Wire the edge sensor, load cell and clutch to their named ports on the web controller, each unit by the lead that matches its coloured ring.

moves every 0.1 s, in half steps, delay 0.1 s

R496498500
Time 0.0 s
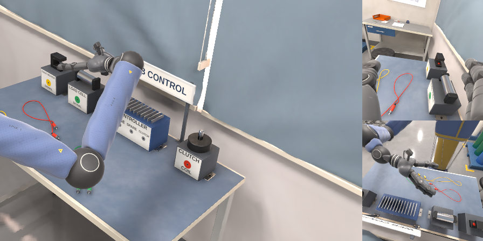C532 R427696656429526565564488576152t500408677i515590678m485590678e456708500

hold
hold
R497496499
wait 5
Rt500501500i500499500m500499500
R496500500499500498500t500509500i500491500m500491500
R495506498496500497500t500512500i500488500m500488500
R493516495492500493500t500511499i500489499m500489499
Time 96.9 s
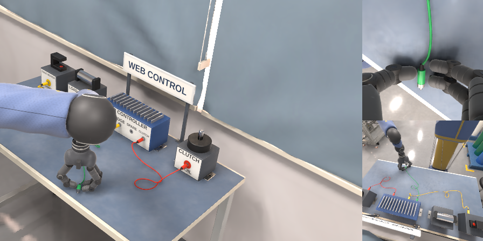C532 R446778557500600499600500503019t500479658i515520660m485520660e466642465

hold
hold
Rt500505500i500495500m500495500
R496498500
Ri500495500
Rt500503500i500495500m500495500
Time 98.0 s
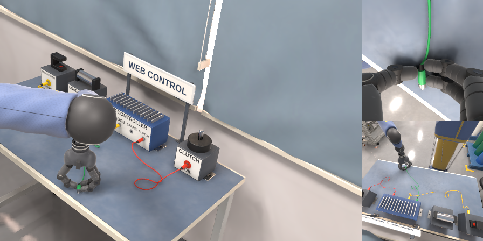C532 R446778557500600499600500503010t500481659i515510661m485517660e466642465

Ri500494500
Ri500494499
Rt500505498i500497498m500497499
Rt500511495i500493495m500492496
Rt500517491i500489492m500487493
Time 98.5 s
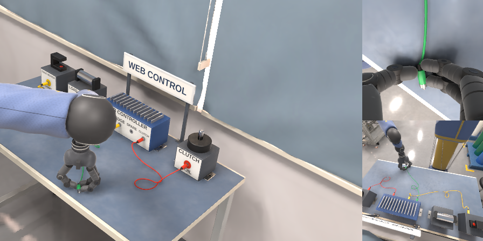C532 R446778557500600499600500503007t500482658i515507660m485516660e466642465

Rt500517491i500487492m500487493
Rm500487494
hold
hold
R498496501i500486492m500487493
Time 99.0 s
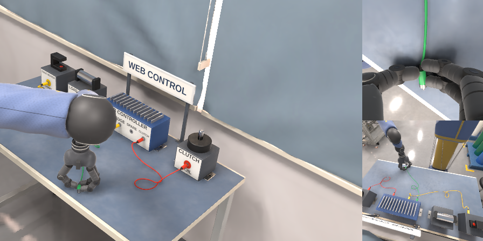C532 R446778557500600499600500503004t500484658i515507660m485515660e466642465

R498494501
R498488501500502500500
R496482502502504499500
R494472505504512494500
R490464512506522490500
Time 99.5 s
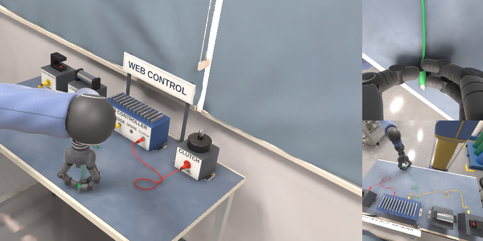C532 R446774558502600500600498499004t500484658i515507661m485515660e465641463

R486456522511538486500
R482452531518552482500
R477456544523560482500e503490510
R473462553528566484500e506510522
R467470565531568490500e509526536
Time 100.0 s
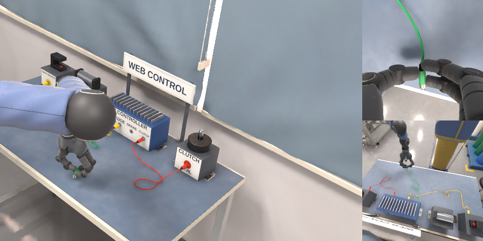C532 R442763568519597513587489451004t500484658i515507661m485515660e466639467

R465482570532568498500e509520547
R464486577535568503500
R460490586537570507500
R456496593541570511500
R456498597543570515500e505520578
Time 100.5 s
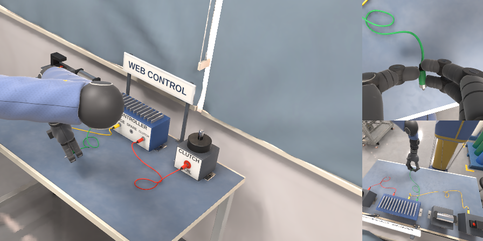C532 R433760591530591528539515409004t500484658i515507661m485515660e469643487

R454498598545572520500e502518581
R453496601544572526500e499526580
R454496602544572530500e494532574
R455496604542572535500e493532572
R454496602537570540500e491536569
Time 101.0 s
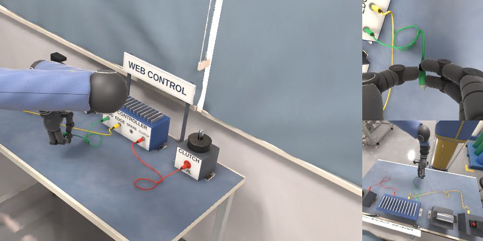C532 R421760619532585542468551420004t500484658i515507661m485515660e468648513

R456494606533570544500e492532571
R454496607527570547500e486530576
R454494607519570549500e481516585
R456494606511572550500e473496595
R459494607499574549500e463496607
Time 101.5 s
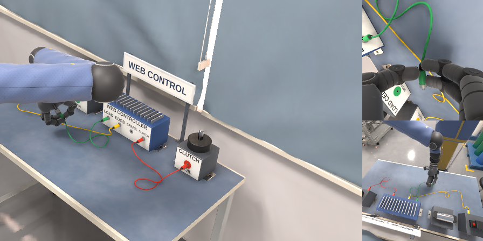C532 R410760648523588542410536474004t500484658i515507661m485515660e462652538

R462496605488576548500e455508613
R468498598480580545500e448508617
R478504588475580539500
R493508577475574530500
R506516562477564520500
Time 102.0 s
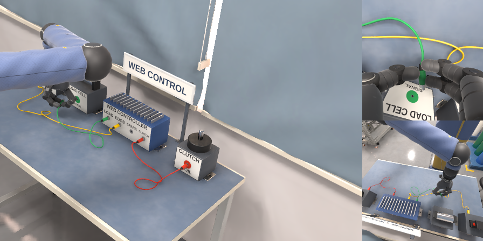C532 R404761673506599513409500541004t500484658i515507661m485515660e448655569

R516518548482550513500
R521518539487536506500
R518516529494522501500
R512512521497510499500e466394541
R508506512e475388530
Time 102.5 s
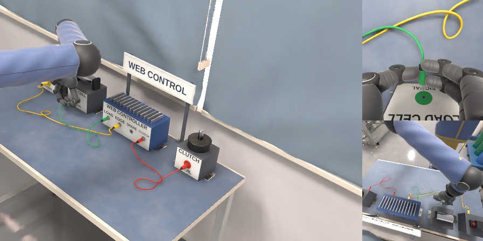C532 R408767682501600501425500567004t500484658i515507661m485515660e439654582

R510496506
hold
hold
hold
hold
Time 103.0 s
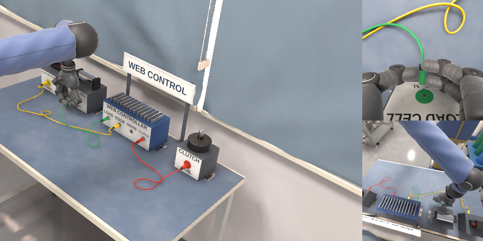C532 R409767683501600501425500567004t500484658i515507661m485515660e437645584

R497496504
R499496507
R503496512498498501500
R507496514
R506498513
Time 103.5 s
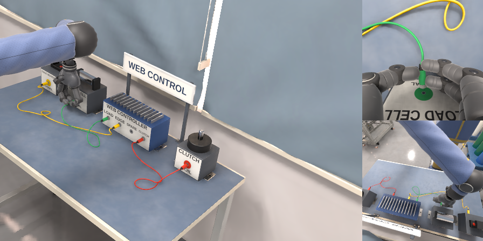C532 R411767686501600501425500566004t500484658i515507661m485515660e435645586

R505498511
R503496510
R503494510
R501496511
R499496512
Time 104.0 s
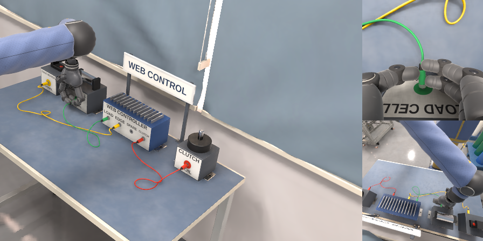C532 R412767688501600500425500566004t500484658i515507661m485514660e434645587

R500494513
R502494513
R501494511
R503494512t500514492i500487492m500490495
hold
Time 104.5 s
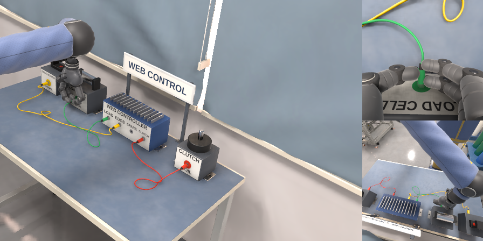C532 R412766689501600501425500566003t500484658i515507661m485513659e433646588

Rt500515491i500486491
Rt500516491i500485491m500489494
hold
R503496510
R501496506
R500496504
R498496501
